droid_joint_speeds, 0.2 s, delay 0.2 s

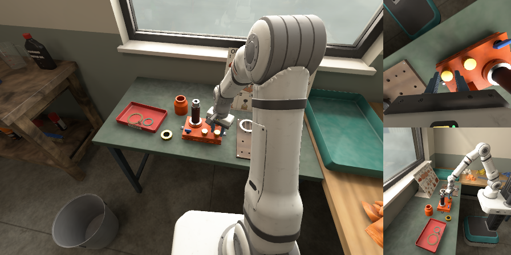R joints -9 29 115 0 36 39, 529 73 56, 0 0 -100, 50 87 0, 37. Torso joints 488. Base. Camera 2 156 684, 65 5 -75, 8 -100 0

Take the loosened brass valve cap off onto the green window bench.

[-0.01, -0.01, 0.02, -0.02, -0.02, 2.29, 0.66, 0.000, 0.000, 0.000, 0.00]
